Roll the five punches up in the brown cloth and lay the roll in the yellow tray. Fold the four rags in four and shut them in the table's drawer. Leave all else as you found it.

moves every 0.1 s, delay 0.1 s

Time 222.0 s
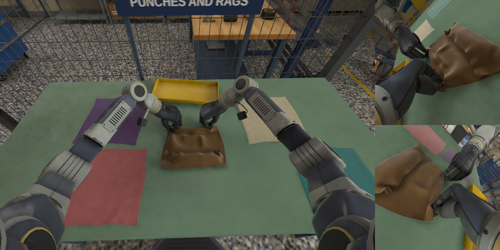C552 R523645362498600500400498495000t513546623i521548625m503545625r487547621l473549609e584598298 L485645357502600500400502494000t513462624i522450626m503451625r487453622l472451609e420605293 E500552

Rt506526486
Lt505468485
R500500499
hold
R500499499 L499502499
R500496500 L499498499
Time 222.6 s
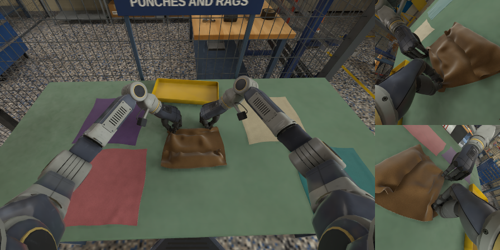C552 R523645362498600500400498495000t512546623i521548625m503546625r487547621l473549609e584598298 L485645357502600500400502495000t513462624i522450626m506450626r487453622l472451609e420605293 E500552

R501491500 L498494499
R502487500 L498490498
R502485500501500500500 L498487497501500500500
R502484498503500500500 L498486495503500500500
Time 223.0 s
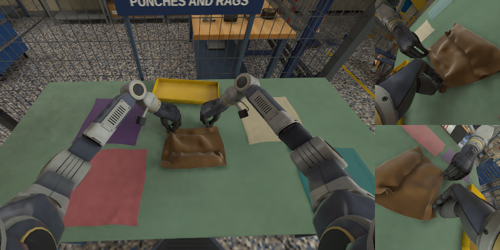C552 R524641362498600500400498495000t512546623i521548625m503546625r487547621l473549609e585596299 L484642356502600500400502495000t513462624i521450626m506450626r487453622l472451609e419605292 E500552

R502484496504500500500e509496498 L498486493504500500500e492499497
R502484495505500500500 L498487492505500500500e492499496
R502484495505500500500 L498487493505500500500
R503485495505500501500 L498488493505500501500
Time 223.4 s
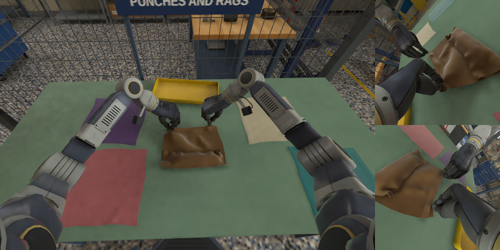C552 R524634361498600507400499495000t512546623i521548625m503546625r487547621l473549609e589596297 L483636354502600507400502495000t513462624i521450626m506450626r487453622l472451609e416605290 E500552

R503486495505500501500t503498501i500501500m502504500r500504500l500504500 L498488493504500501500
R502488496504500500500t502496501i501502501m501505501 L499489494504500500500
R501490497503500500500i501501500 L499492495503500500500
R500494498t500498500 L499496497
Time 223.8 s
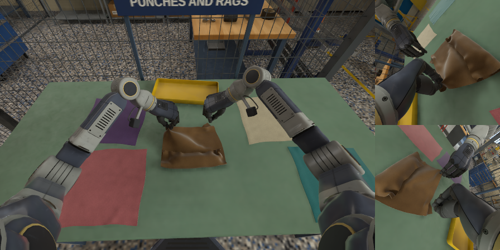C552 R525629360498599513400498495000t514545623i522552626m504549625r487550621l473552609e592596295 L483631352501599513400502495000t513462624i521450626m506450626r487453622l472451609e414606288 E500552

Rt500500499i500498499m499501500
hold
hold
R499502498498500500500i500499500r500501500
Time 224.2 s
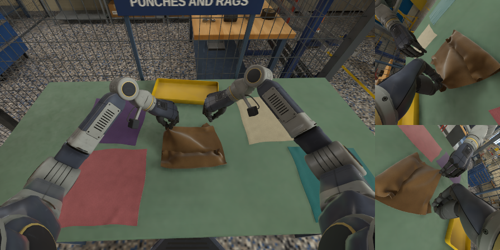C552 R525628360498599514400498494000t513544622i522551626m503550625r487551621l473553609e592596294 L483631352501599513400502495000t513462624i521450626m506450626r487453622l472451609e414606288 E500552

R497505498496499500500t500494501i501505501m499505501r500506501l499506501 L500499498501500500500
R496508498495498499500t500484501i501513501m500514501r500510500l499510501
R496509497494498499500t500479501i501515500m500515500r500514500l500516500
R496510498493499500500i500515500m501516500r501509499l499513500
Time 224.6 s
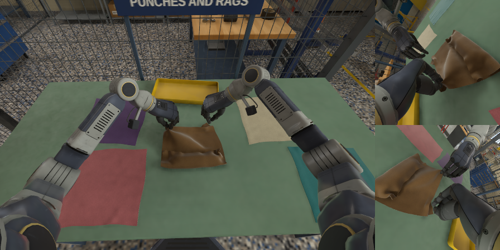C552 R524631359498600508400499493009t513535623i523559626m502559626r487558621l472560610e589595297 L483631352501599514400502495000t513462624i521450626m506450626r487453622l472451609e414606288 E500552

R496511498494499500500t501491501i499509500m501509500r500509500l500510500
R498511498496499500500t501497501i498505500r500506500l501505500
R499511498
R499511499t501501500i499500499
